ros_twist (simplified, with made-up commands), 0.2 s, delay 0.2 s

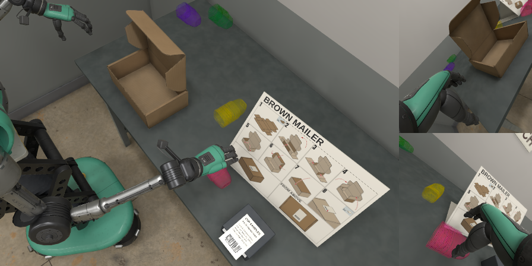R 503 -438 930, 33 -1 -94, 94 -7 33, 87, tips 15 -6 125, 21 92 128, 4 99 125, -12 100 122, -28 100 105. L 398 284 984, 15 -7 -99, -88 45 -17, 90, tips 15 6 124, 21 -99 126, 4 -99 125, -12 -100 122, -28 -100 105. Base. Camera 213 -692 1794, 32 37 -87, 78 -62 2

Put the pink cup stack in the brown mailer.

right_twist: {linear: {x: 0.000, y: 0.000, z: 0.000}, angular: {x: 0.00, y: 0.00, z: 0.00}}
right_gripper: {position: 0.089}
right_thumb: {thumb_x: 0.000, thumb_y: 0.000, thumb_z: 0.000}
right_index: {index_x: -0.001, index_y: -0.011, index_z: 0.002}
right_middle: {middle_x: 0.000, middle_y: 0.000, middle_z: 0.000}
right_ring: {ring_x: 0.000, ring_y: 0.000, ring_z: 0.000}
right_little: {little_x: 0.000, little_y: 0.000, little_z: 0.000}
left_twist: {linear: {x: 0.000, y: 0.000, z: 0.000}, angular: {x: 0.00, y: 0.00, z: 0.00}}
left_gripper: {position: 0.090}
left_thumb: {thumb_x: 0.000, thumb_y: 0.000, thumb_z: 0.000}
left_index: {index_x: 0.000, index_y: 0.000, index_z: 0.000}
left_middle: {middle_x: 0.000, middle_y: 0.000, middle_z: 0.000}
left_ring: {ring_x: 0.000, ring_y: 0.000, ring_z: 0.000}
left_little: {little_x: 0.000, little_y: 0.000, little_z: 0.000}
cmd_vel: {linear: {x: 0.000, y: 0.000}, angular: {z: 0.00}}
